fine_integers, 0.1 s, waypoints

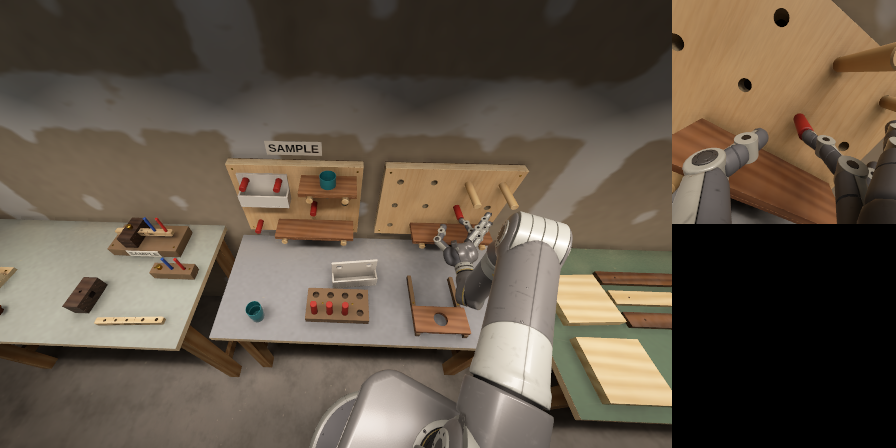R 789 92 262, 91 41 2, 34 -79 50, 46, tips 0 -33 175, 30 125 156, 0 36 183, -30 122 159. Base. Head 28 50. Camera 8 192 1045, 57 30 -77, 47 -88 0
78897,9157,26158,19070,9823,21901,4571,0,-3336,17549,3034,12512,15638,0,3565,18285,-3034,12197,15944,0,0,0,4884,8740

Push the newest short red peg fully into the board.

75309,9516,26158,20003,10535,21020,4726,0,-3401,17537,3034,12492,15686,0,3613,18234,-3034,12589,15553,0,0,0,4882,8738
